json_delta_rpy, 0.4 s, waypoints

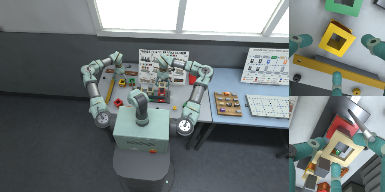R 498 -89 166, -1 0 -100, -100 -1 1, 52, tips 0 -28 146, 34 17 146, -32 16 146. L 592 268 90, 0 0 -100, -59 -80 0, 85, tips 0 51 147, 44 -25 147, -44 -25 147. Base. Camera -364 -79 1175, 58 9 -81, 11 -99 -3

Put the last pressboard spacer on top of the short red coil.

{"right": {"position": {"x": -1.6, "y": -0.7, "z": -13.3}, "rotation": {"roll": -0.4, "pitch": -0.3, "yaw": 0.0}, "grip": 0.26, "thumb": {"thumb_x": 0.0, "thumb_y": -0.3, "thumb_z": -0.6}, "index": {"index_x": -5.8, "index_y": -1.2, "index_z": -0.9}, "middle": {"middle_x": 5.7, "middle_y": -1.4, "middle_z": -0.7}}, "left": {"position": {"x": -0.1, "y": 0.1, "z": 0.1}, "thumb": {"thumb_x": 0.0, "thumb_y": 0.2, "thumb_z": 0.0}, "index": {"index_x": -0.2, "index_y": 0.2, "index_z": 0.0}, "middle": {"middle_x": -0.3, "middle_y": -0.1, "middle_z": 0.0}}}
